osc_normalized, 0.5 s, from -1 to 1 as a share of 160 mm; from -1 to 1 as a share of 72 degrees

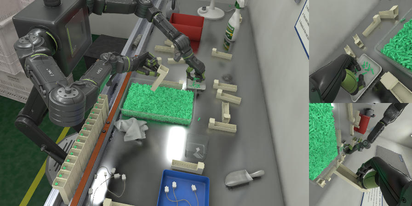R 458 -50 234, 93 0 -36, 0 100 0, 0, tips 15 40 124, 23 53 125, 7 53 125, -10 43 56, -22 42 51. L 614 213 15, 1 0 -100, -97 23 -1, 4, tips 17 -33 106, 18 -61 108, 7 -44 74, -10 -40 66, -21 -39 59. Base. Camera 569 -881 870, -11 71 -69, 98 19 4

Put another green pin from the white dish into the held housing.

[0.000, 0.000, 0.000, 0.000, 0.000, 0.000, 1.00, 0.000, 0.000, 0.000, 0.000, 0.000, 0.000, 0.000, 0.000, 0.000, 0.000, 0.000, 0.000, 0.000, 0.000, 0.000, 0.000, -0.001, -0.069, 0.000, 0.000, 0.000, 0.91, 0.000, 0.000, 0.000, 0.000, 0.000, 0.000, 0.000, 0.000, 0.000, 0.000, 0.000, 0.000, 0.000, 0.000, 0.000, 0.000, 0.000, 0.000]
